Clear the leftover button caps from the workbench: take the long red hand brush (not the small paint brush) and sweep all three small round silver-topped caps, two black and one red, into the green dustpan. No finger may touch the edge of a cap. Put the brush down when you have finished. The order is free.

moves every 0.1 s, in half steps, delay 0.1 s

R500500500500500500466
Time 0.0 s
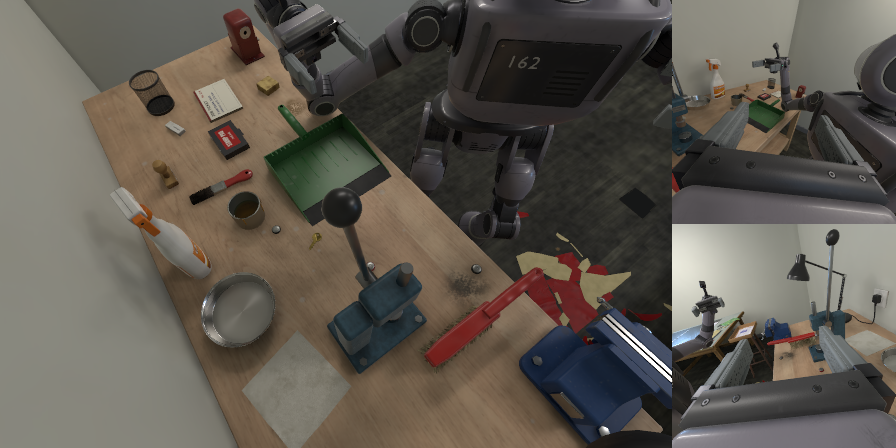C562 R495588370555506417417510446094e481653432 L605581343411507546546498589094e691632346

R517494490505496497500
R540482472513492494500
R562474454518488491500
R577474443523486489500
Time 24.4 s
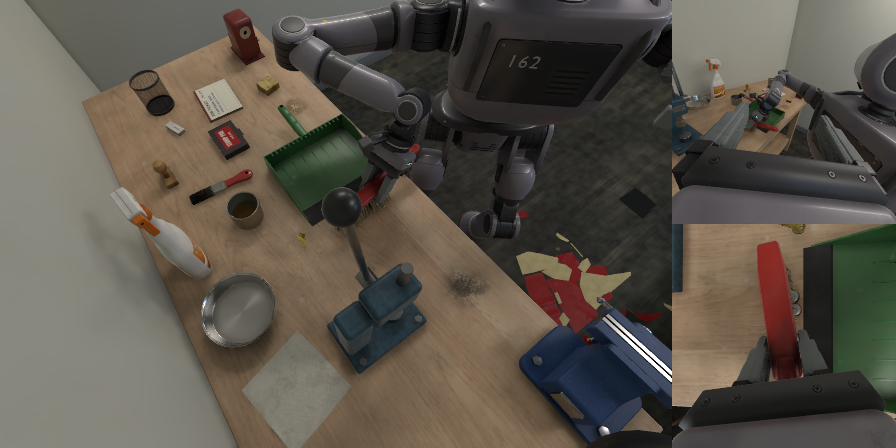C562 R509662359465588468433501574040e470607419 L604581343411507546546498589094e691632346

R464496535501522502500
R468496531501520502500
R472496529500518500500
R474496528500518500500
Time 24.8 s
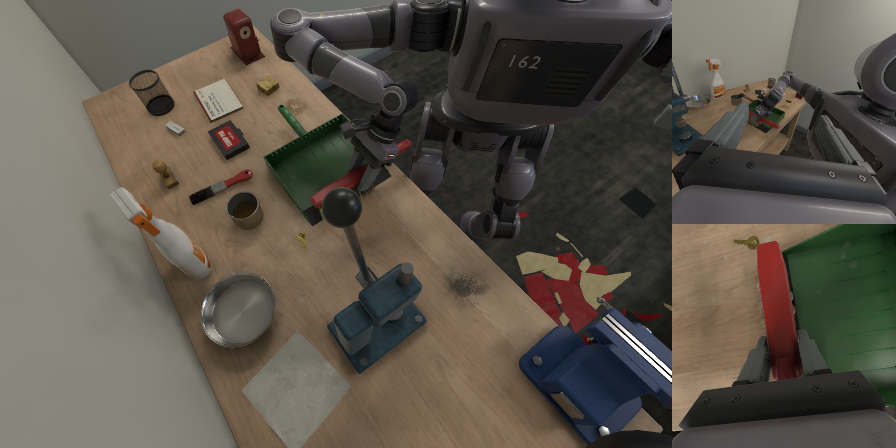C562 R500661367460588474446500584040e469609429 L605581343411507546546498589094e691632346

R472498529502520499500
R471502527502520499500
R472500525501518502500
R476494523501516502500
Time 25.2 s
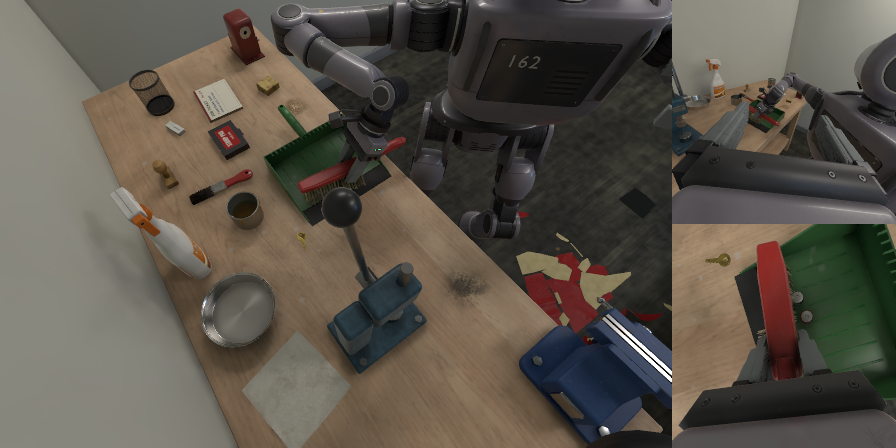C562 R494661373458588480458501591040e468610436 L605581343411507546546498589094e691632346

R484484517501512502500
R499468498500500500500
R513460480500488500500
R520470473498482501500
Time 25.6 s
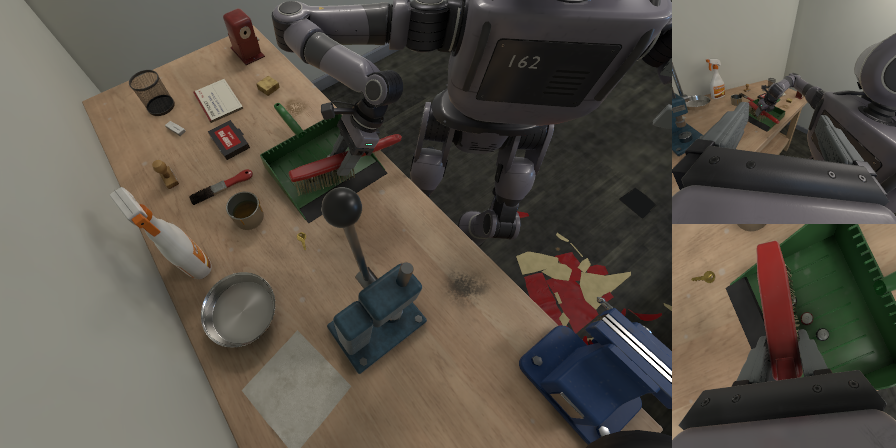C562 R491658376456588484465500594040e468610439 L604581343411507546546498589094e691632346

R519488475499482503500
R513498485
R504500494500498500500
hold
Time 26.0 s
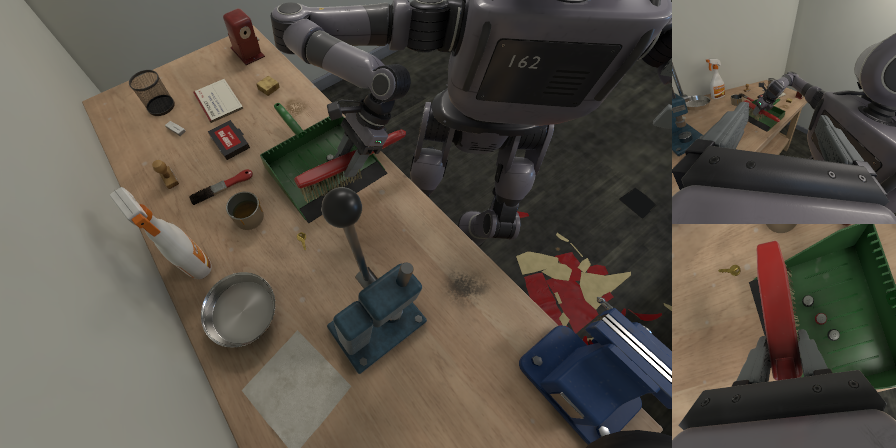C562 R495654371457588479455500589040e468609434 L604581343411507546546498589094e691632346

hold
R489496487500484500500
R476496474500468500500
R471498467500464500500
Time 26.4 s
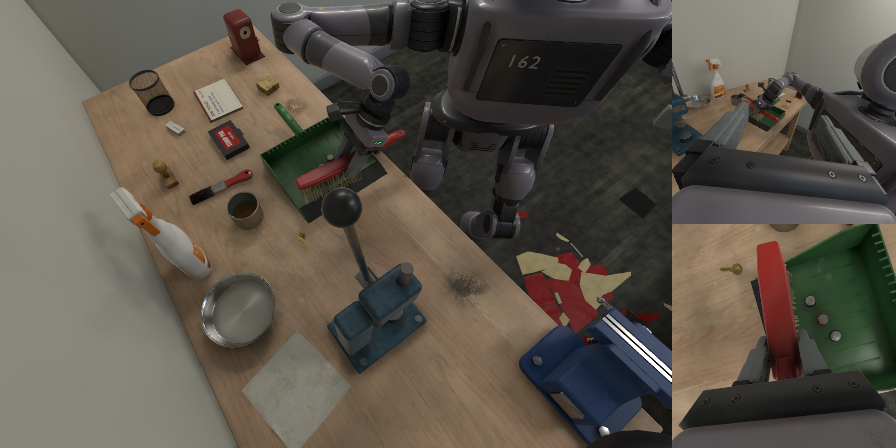C562 R494654370459588477451500587040e468609436 L605581343411507546546498589094e691632346

R471498467498464501500
R470498466498462501500
R467498465500460500500
R467498465500462500500
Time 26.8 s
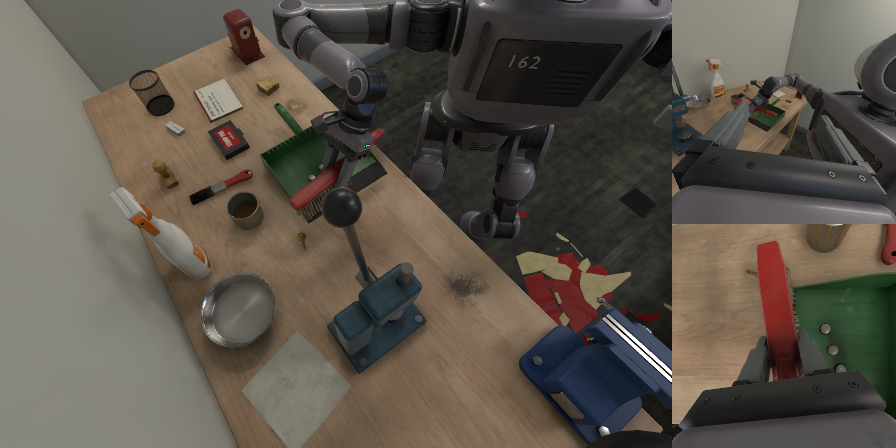C562 R487654362467588466429500570040e468611442 L605581343411507546546498589094e691632346

R467498465498462501500
R469498464498462501500
R467498463500462500500
R467500463501462502500
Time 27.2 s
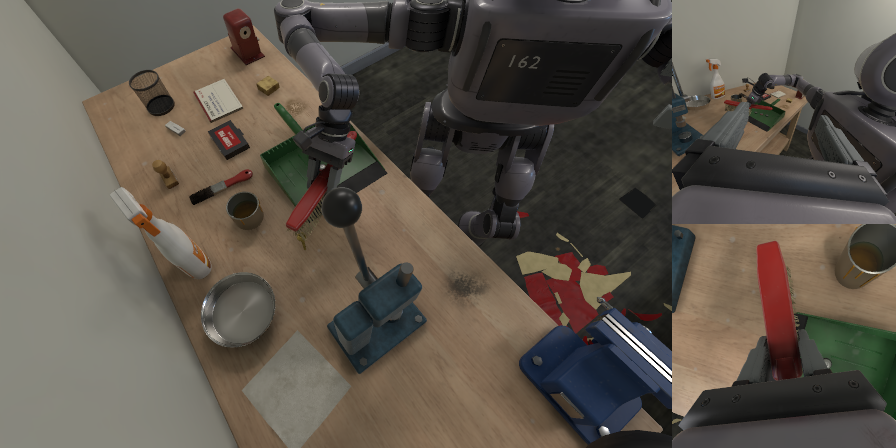C562 R480654355478588458412500547040e469612445 L604581343411507546546498589094e691632346

R467500460499462503500
R467498458498462501500
R465496459500462500500
R465498459500462500500
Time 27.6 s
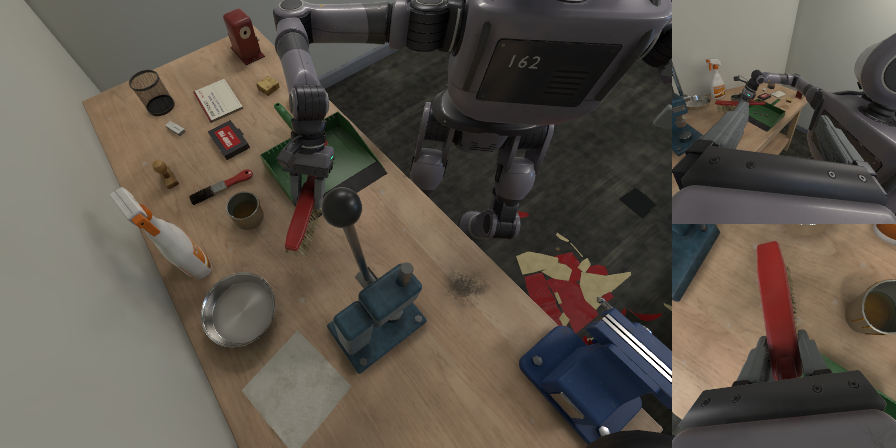C562 R473654346490588454402500520040e468611442 L604581343411507546546498589094e691632346

R466500457498462501500e500486462 Le500502500
R466502457498462501500
R467504458498464501500
R475530467500472500500
